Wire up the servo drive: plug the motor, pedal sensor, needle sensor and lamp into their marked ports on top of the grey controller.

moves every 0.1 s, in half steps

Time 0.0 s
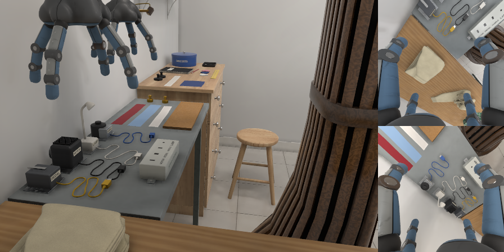C521 R444539529500600500482500402195t500390679i609500679m500609679r391500679e530476590 L445536414500600500518500598195t500610679i610500679m500390679r390500679e518472489

R502498500 L502498500
Ri503500499r497500499
Ri513500494r487500494
Ri523500489r477500489
Ri526500486r474500486
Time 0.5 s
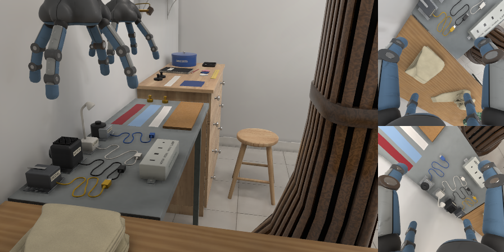C521 R444539529500600500482500402195t500390679i622500674m500609679r378500674e529475590 L445536414500600500518500598195t500610679i610500679m500390679r390500679e518472489

Ri521500486r479500486
Ri514500489r486500489
Ri505500495r495500495
Ri508500493r492500493
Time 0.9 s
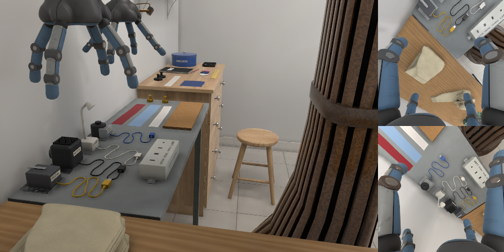C521 R444539529500600500482500402195t500390679i640500663m500609679r360500663e529475590 L445536414500600500518500598195t500610679i610500679m500390679r390500679e518472489

Ri506500495r494500495
R506498499500494498500t500506500m500494500 L509496495
R510496497503484494500t500512500m500489500 L517488487
R516494495505470490500t500512500m500489500 L532478475
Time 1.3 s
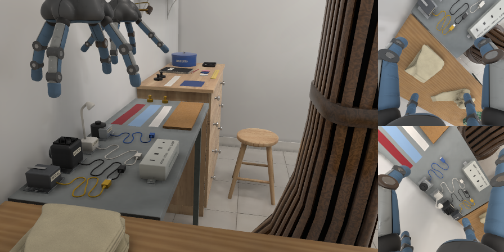C521 R446539529503600501491502400181t500400679i646500658m500601679r354500658e528475590 L448534412500600500518500598195t500610679i610500679m500390679r390500679e518473489

R521492494505456484500t500509500m500489500 L548468462
R527490492506446478500t500506500m500489500 L563456449e491498493
R527490490508440477500t500504500m500489500 L574448438e459466512
R529490491508438477500t500505500m500489500 L582442433e424432523
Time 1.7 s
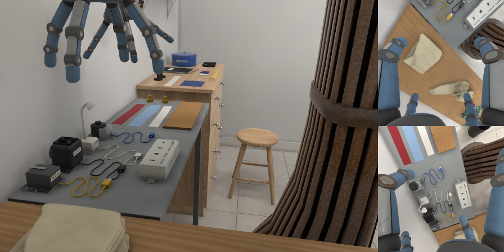C521 R452537528516598511534505406160t500408679i646500658m500587679r354500658e520468589 L462524400499600500518500598195t500610679i610500679m500390679r390500679e516471489

R529490491506438476500t500507500m500489500e442448495 L589438430e404414516
R529490491506440476500t500508500m500489500e430424502 L593436426e394406498
R531490493508440477500t500508500m500489500e422410497 L593434426e396414475
R531490491508438477500t500508500m500489500e423406485 L591436428e406426455
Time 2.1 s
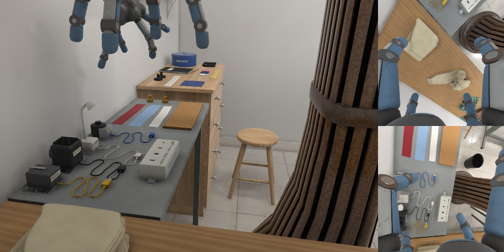C521 R458536527524593527575500433136t500418679i646500658m500574679r354500658e506453589 L482510384499600500518500598195t500610679i610500679m500390679r390500679e494452488

R531488491508440477500t500508500m500489500e438424472 L589440430e411430442
R531488491506442478500t500508500m500488500e449436465 L578448437e429450435
R531492491506446478500t500508500m500488500e457446464 L567454448e441456437
R525492494506456482500t500508500m500488500e471468467 L552464460e454462450
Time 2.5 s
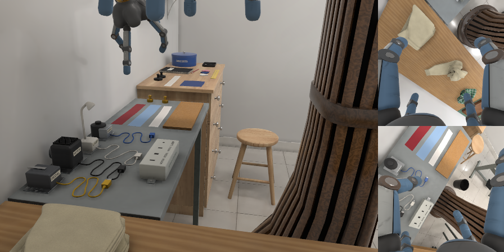C521 R464533525523587543595489471112t500428679i646500658m500560679r354500658e494438583 L498499372499600501518500598195t500610679i610500679m500390679r390500679e477440473

R518494498503468486500t500511500m500487500e480478474 L534476475e475480468
R512496501501482492500t500512500m500487500e485480483 L519486488
Rt500512500m500487500 L508492499
R504500504500500500500t500513500m500487500
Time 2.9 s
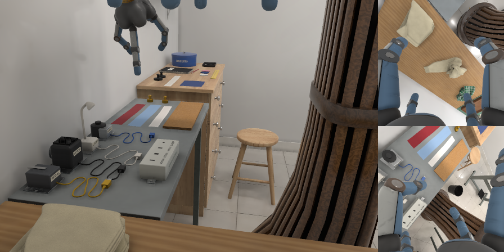C521 R466533525522586547597484483082t500443679i646500658m500544679r354500658e491434580 L501497369500600500518500598195t500610679i610500679m500390679r390500679e473438468

R504500502t500513499m500487499
Rt500513499m500486499
Rt500513500m500487500
R504498500t500512500m500489500
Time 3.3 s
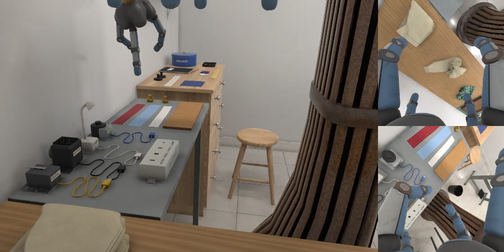C521 R466533525522585547597484483049t500460679i646500658m500529679r354500658e491434580 L501497369500600500518500598195t500610679i610500679m500390679r390500679e473438468

R506496501t500512500m500494500 L506498501
Rt500512500m500496500
Rt500509500m500499499
Rt500507496i498500501m500486493r502500501
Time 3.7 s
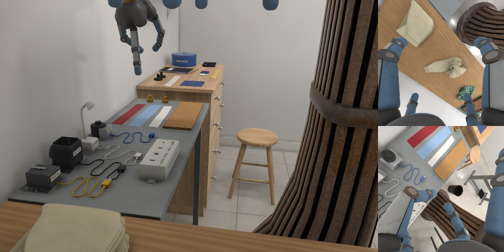C521 R466533525522585547597484482030t500474679i646500658m500523678r354500658e491434580 L501497369500600500518500598195t500610679i610500679m500390679r390500679e473438468

Rt500502500i500500499m500499500r500500499
Rt500504499i499500500m500495498r501500500
R504506500t500515493i496500504m500483489r504500504 L504504500
R504514500t500500501i501500499m500504502r499500499e498516496 L504514500e502516504
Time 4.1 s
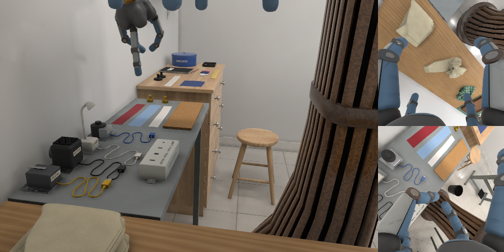C521 R466534525523585547597484482006t500484674i643500660m500509671r357500660e491434580 L501498369500600500518500598195t500610679i610500679m500390679r390500679e474438468

R504524502t500501500i500500501m500499500r500500501e498526498 L504524502e502528504
R502532502t500493505i503500498m500514507r497500498e498534498 L502530502e499534506
R502540502e498540496 L502538502e501538506
R502548502t500497502e501546494 L504548502e503544506
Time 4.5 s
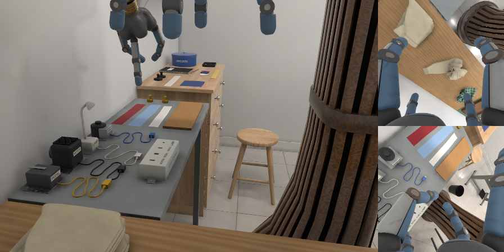C521 R466542525522585547597484482025t500478679i645500658m500522678r355500658e491442580 L501506369500600500518500598195t500610679i610500679m500390679r390500679e474446468

R502548502e501548494 L504548502e503544506
R504546500i502500498r498500498e500546496 L504544502e501542506
R504540500i502500498r498500498e500544498 L504540500e502542504
R504538502e500542498 L502538500e502540504
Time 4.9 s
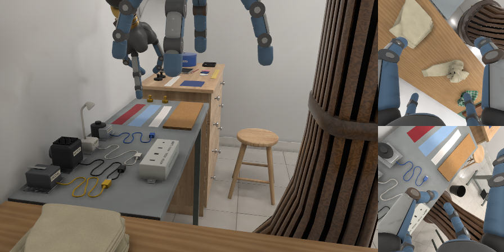C521 R466553525523585547597484482027t500477679i644500659m500523678r356500659e491452579 L501517369500600500518500598195t500610679i610500679m500390679r390500679e474456468

R502540502e500540496 L502540502e501538506
R502538502e498538496 L502538502e501538506
R502538502i503500497r497500497e498540496 L504538502e502538504
R504536502e500540498 L504536502e500538504
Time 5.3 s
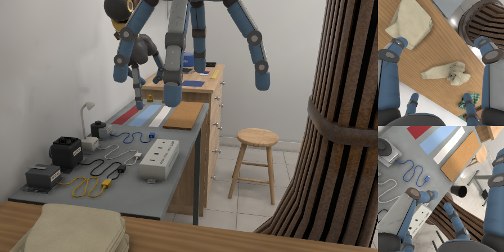C521 R466562525523585547597484482027t500477679i644500660m500523678r356500660e491461579 L501526369500600500518500598195t500610679i610500679m500390679r390500679e474465468

R504538500e500542498 L504536502e502538504
R502536500e498540496 L502536502e502538504
R502538502e498540496 L502538500e502538504
R502540502e500540496 L502538500e502538504
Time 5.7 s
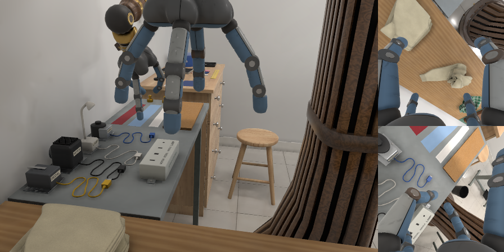C521 R466571525522585547597484482027t500477679i644500660m500523678r356500660e491470579 L501535369500600500518500598195t500610679i610500679m500390679r390500679e474474468

R504536502e498538498 L504536502e502536504
R504536500e498538498 L504536502e501538506
R502536502e498540498 L504536502e500538504
R502540502e500542498 L502538502e500540504
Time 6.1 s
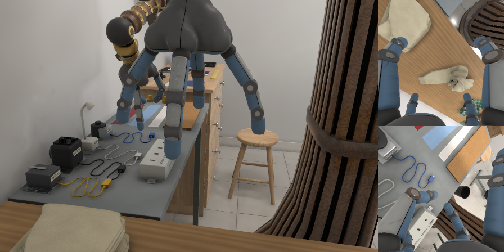C521 R466579525522585547597484482027t500477679i644500660m500523678r356500660e491478579 L501543369500600500518500598195t500610679i610500679m500390679r390500679e474483468

R502542502e500544496 L502540500e502542504
R504540500e500542496 L504540500e502540504
R504534500e498538498 L504536502e500536504
R502528500e498536500 L502528502e498534504
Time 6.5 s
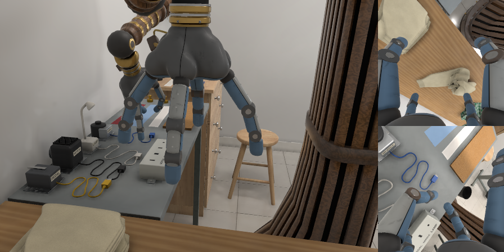C521 R466588525522585547597484482027t500477679i644500660m500523678r356500660e491488580 L501552369500600500518500598195t500610679i610500679m500390679r390500679e474492468

R502520502e498526500 L502518502e498526504
Re498512498 L504508502
hold
hold
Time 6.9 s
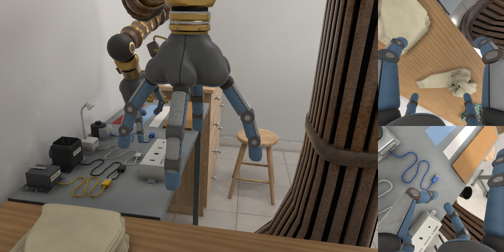C521 R466590525522585547597484482027t500477679i644500660m500523678r356500660e491491580 L501554369500600500518500598195t500610679i610500679m500390679r390500679e473495468

hold
hold
R504504500
R508518501
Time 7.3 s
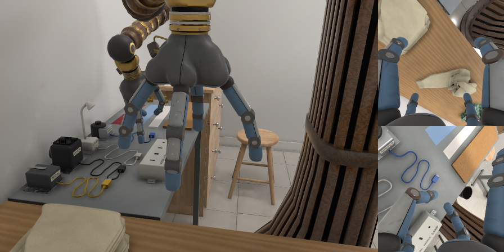C521 R466591525522585547597484482027t500477679i644500660m500523678r356500660e491491580 L501554369500600500518500598195t500610679i610500679m500390679r390500679e474495468

R514534499
R516546499
R516552499
R508542501 L502498500
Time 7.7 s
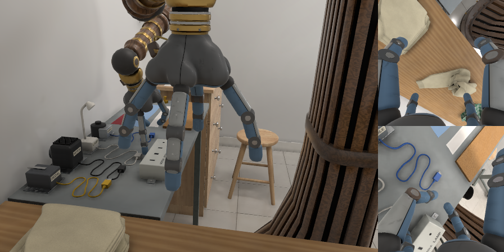C521 R469601524523585547597484482027t500477679i644500660m500523678r356500660e493497578 L501554369500600500518500598195t500610679i610500679m500390679r390500679e474495468

R494524503
R479510506
R471502507
R469498507
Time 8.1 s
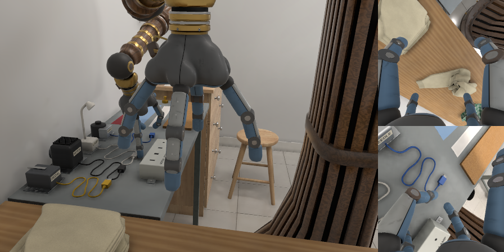C521 R464603525523585547597484482027t500477679i644500660m500523678r356500660e493498575 L501554369500600500518500598195t500610679i610500679m500390679r390500679e473495468

R473496506
R488482503e492484497
R502466500
R505450488496500504500
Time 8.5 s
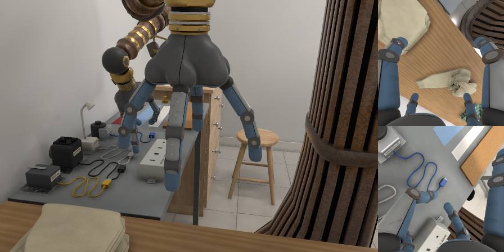C521 R461598525522586546597484483027t500477679i644500660m500523678r356500660e492495575 L501554369500600500518500598195t500610679i610500679m500390679r390500679e473495468

R501446468491500505500
R492476435483498507500
R483512404475498510500e495510463
R478528392471498513500e498518458
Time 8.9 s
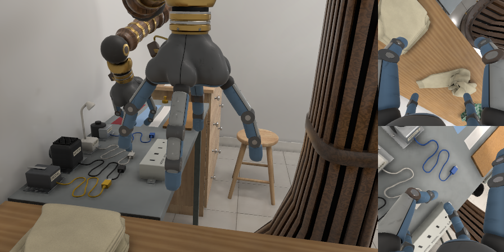C521 R458596508516593533598488486027t500477679i644500660m500523678r356500660e490493573 L501554369500600500518500598195t500610679i610500679m500390679r390500679e474495468

R478528390471498513500e504522460
R480528392471498513500e506526460
R479528394469498515500e507526463
R481528402471498515500e509526465
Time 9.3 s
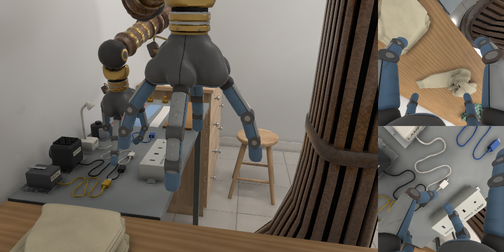C521 R453602483506599513599495489027t500477679i644500660m500523678r356500660e491498564 L501554369500600500518500598195t500610679i610500679m500390679r390500679e473495468

R484524412475498514500e509522467
R488520435481498510500
R492510457485498507500
R498504480
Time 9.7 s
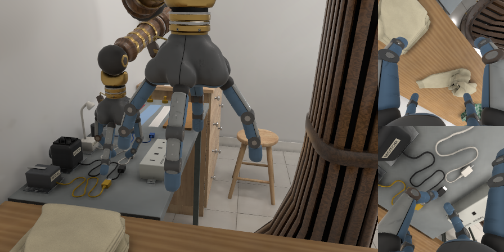C521 R450606470501600501600499491027t500477679i644500660m500523678r356500660e493502558 L501554369500600500518500598195t500610679i610500679m500390679r390500679e474495468

hold
R502500502
hold
hold
hold
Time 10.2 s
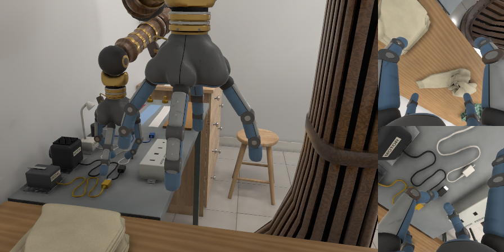C521 R450606469500600500600500491027t500477679i644500660m500523678r356500660e493502558 L501554369500600500518500598195t500610679i610500679m500390679r390500679e474495468

R502512502
R502526502500498502500
R502538502
R502542502
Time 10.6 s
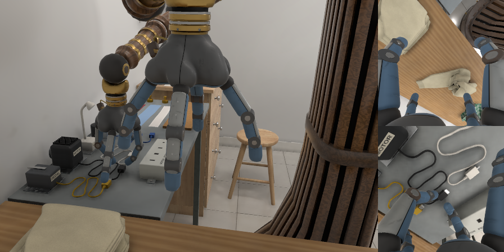C521 R449613470500600500600500492027t500477679i644500660m500523678r356500660e494505557 L501554369500600500518500598195t500610679i610500679m500390679r390500679e474495468

R504534502
R504522502
R502510502
hold
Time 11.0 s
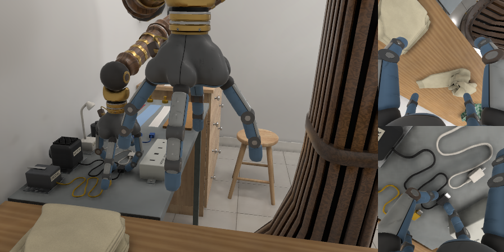C521 R449617470499600500600501492026t500478678i644500660m500523678r356500660e496507555 L501554369500600500518500598195t500610679i610500679m500390679r390500679e474495468

hold
R504500500t500498501
Rt500501501i502500498m500498501r498500498
Rt500504501m500496501
Rm500495500
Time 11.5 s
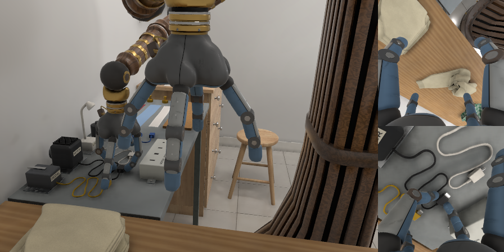C521 R449616470499600500600501492022t500480679i643500661m500521680r357500661e496507555 L501554369500600500518500598195t500610679i610500679m500390679r390500679e474495468

Rt500501500i503500497m500494499r497500497
Rt500499499m500494499
Rm500495500
Rt500503499m500498499
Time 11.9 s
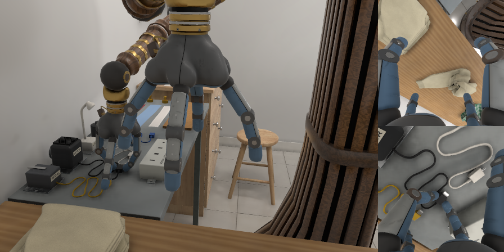C521 R449617470499600500600501492018t500479679i642500661m500516679r358500661e496507555 L501554369500600500518500598195t500610679i610500679m500390679r390500679e474495468

Rt500507498i501500499m500494496r499500499
R506498501t500508497i497500503m500494495r503500503
R506484501i494500504r506500505
R506464501i494500504r506500505e491484511
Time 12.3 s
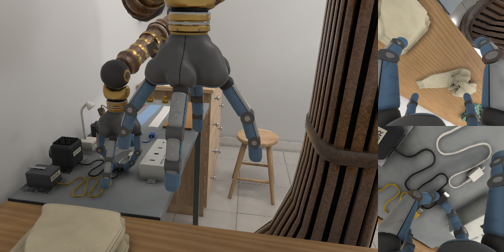C521 R450614469499600500600501492016t500481679i637500665m500517678r362500665e495507555 L501554369500600500518500598195t500610679i610500679m500390679r390500679e474495468

R510436501498508500500i494500504m500493497r505500504e484474521
R518422500498520500500i492500505r504500503
R537444495500542498500i492500505
R555476491500560498500i492500505r502500501
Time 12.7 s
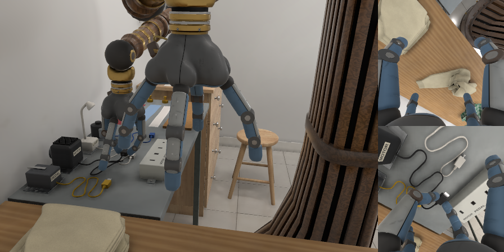C521 R455602468499600500595500468016t500482678i628500671m500517679r367500668e494503562 L501554369500600500518500598195t500610679i610500679m500390679r390500679e474495468

R563492490500568498500i493500504
R561494489500570500500e520532504
R561494489500568500500i496500502r504500502
R561494489500568498500r505500503
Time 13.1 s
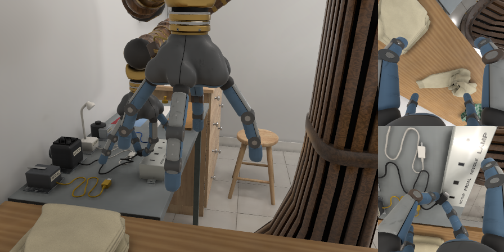C521 R469601466499600500565500424016t500482679i622500674m500517679r370500670e499511564 L501554369500600500518500598195t500610679i610500679m500390679r390500679e473495468

R563494490500568498500r506500503
R561494489502568500500t500505498r505500503
R561496489502568500500r505500503
R561496489500568500500e537542493
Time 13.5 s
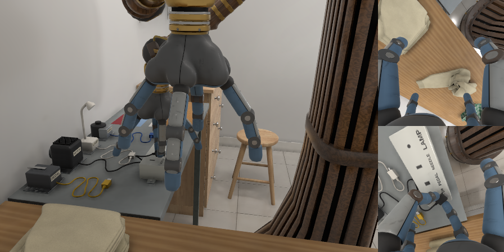C521 R482600463499600500518500402016t500482679i621500674m500517679r377500674e508521564 L501554369500600500518500598195t500610679i610500679m500390679r390500679e473495468

R557496491500562500500
R549502492500554500500
R533518495500536500500
R516530499500516500500
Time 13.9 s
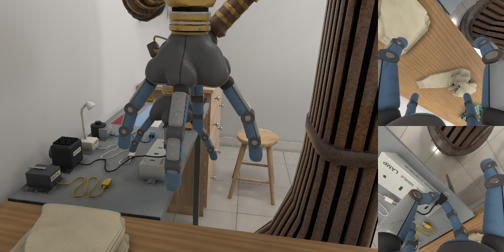C521 R491602462499600500483500401016t500482679i621500674m500517679r378500674e516530563 L501554369500600500518500598195t500610679i610500679m500390679r390500679e473495468

R506522501
hold
R502500502500500500500
hold
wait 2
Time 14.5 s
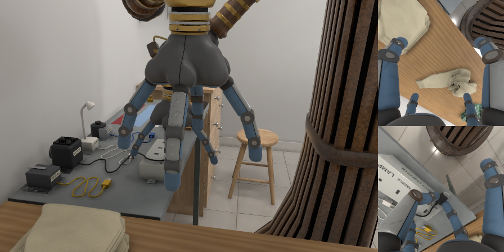C521 R491604462500600500482500402016t500482679i621500674m500517679r378500674e517531562 L501554369500600500518500598195t500610679i610500679m500390679r390500679e473495468

R502498502
R502498504
hold
R502498502
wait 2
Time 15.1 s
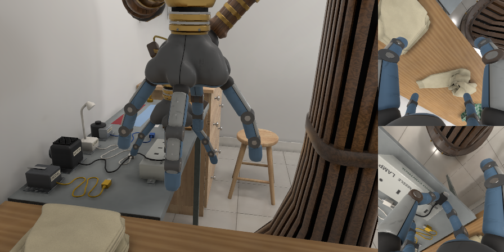C521 R491604462500600500482500402016t500482679i621500674m500517679r378500674e517531563 L501554369500600500518500598195t500610679i610500679m500390679r390500679e474495468

R502510500
R504520500
R504522500
R500516502
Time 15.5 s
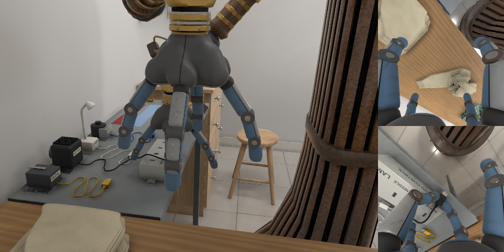C521 R491608462500600500482500402016t500482679i621500674m500517679r378500674e518532562 L501554369500600500518500598195t500610679i610500679m500390679r390500679e474495468

R498514502
R496514504
R494512503
R494508503
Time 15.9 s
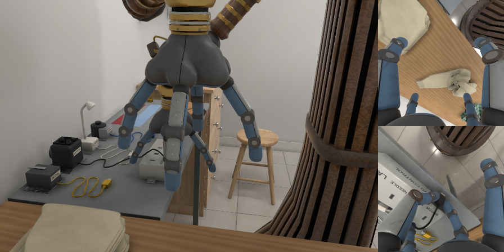C521 R490611462500600501482500402016t500482679i621500674m501517679r378500674e519532562 L501554369500600500518500598195t500610679i610500679m500390679r390500679e474495468

R496504502
R500498502
R508482501m497492496e492492503
R510464499
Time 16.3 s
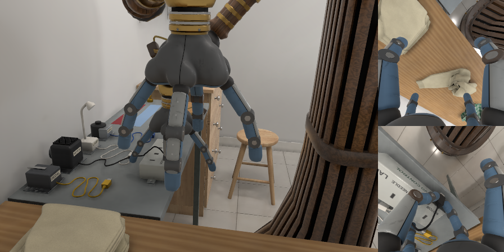C521 R490609462500600500482500402016t500482679i621500674m500517679r378500674e518532562 L501554369500600500518500598195t500610679i610500679m500390679r390500679e474495468

R492440503
R463428509
R422452515m500492496
R394486521e458460494
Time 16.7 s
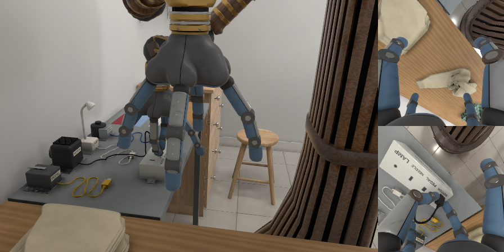C521 R478598464500600500482500402016t500482679i621500674m499517679r378500674e513527563 L501554369500600500518500598195t500610679i610500679m500390679r390500679e474495468

R396502521e463462491
R414508518e473472490
R457520510
R498528502
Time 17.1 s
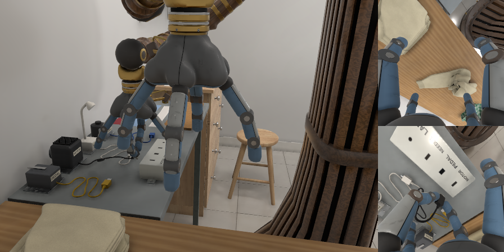C521 R463602467501600500482501402016t500482679i621500674m499517679r378500674e507521560 L501554369500600500518500598195t500610679i610500679m500390679r390500679e474495468

R520518500
R526500498 L504498502
R526492498
R524492496
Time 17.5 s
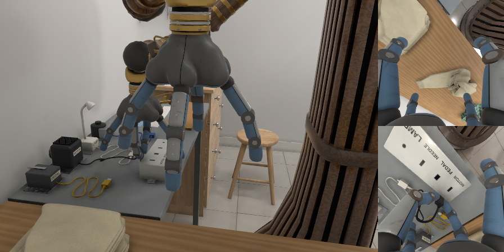C521 R467602466499600500482500402016t500482679i621500674m499517679r378500674e509523561 L501554369500600500518500598195t500610679i610500679m500390679r390500679e474495468

R516496497
hold
Rm502492496
hold
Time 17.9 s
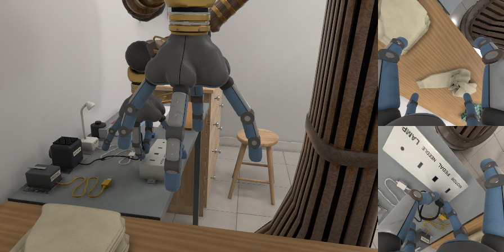C521 R468602466500600500482500402016t500482679i621500674m499517679r378500674e509524561 L501554369500600500518500598195t500610679i610500679m500390679r390500679e474495468

hold
hold
Rt500508496i502500499m501489494r499500499
Rt500517490i504500498m501476485r497500498e513514493
Rt500526482i502500499m501463472r498500499e527530486
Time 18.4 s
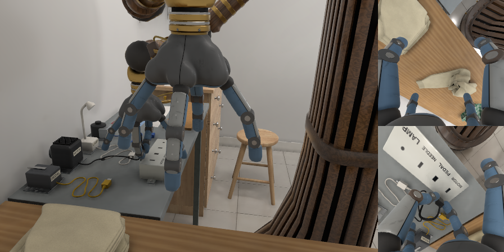C521 R468602466500600500482500402014t500482679i623500674m500516678r377500674e511525561 L501554369500600500518500598195t500610679i610500679m500390679r390500679e474495468

Rt500529480i498500501m501460468r502500501e534534483
R504498500500500500500i495500502r505500502e536532481
Ri494500503r505500502e536532479
Ri495500502r505500502e534530479
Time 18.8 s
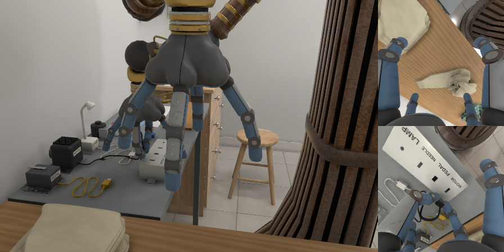C521 R468602466500600500482500402013t500483678i619500675m500516678r381500675e519533557 L501554369500600500518500598195t500610679i610500679m500390679r390500679e474495468

Rt500527481e534528477
Re532526477
Re530522477
Re530520475
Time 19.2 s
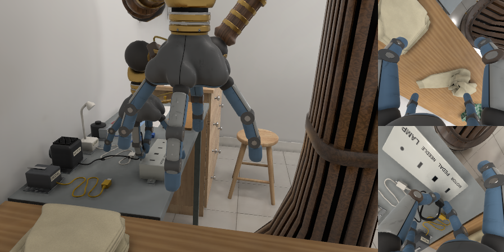C521 R468602466500600500482500402013t500483678i616500676m500516678r383500676e526539552 L501554369500600500518500598195t500610679i610500679m500390679r390500679e474495468

R500492502
R496478504500496500500
R493470505500486500500
R500478504502466498500
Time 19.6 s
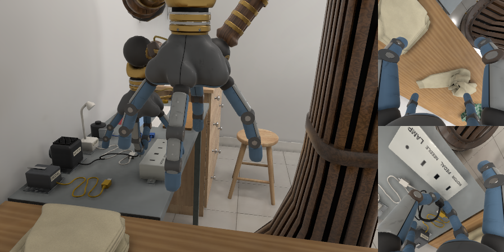C521 R467598466500600500487500401013t500483678i616500676m500516678r383500676e527539551 L501554369500600500518500598195t500610679i610500679m500390679r390500679e474495468

R508486501502448498500
R512488499502438498500
R514488499502432496500
R514490499502432496500
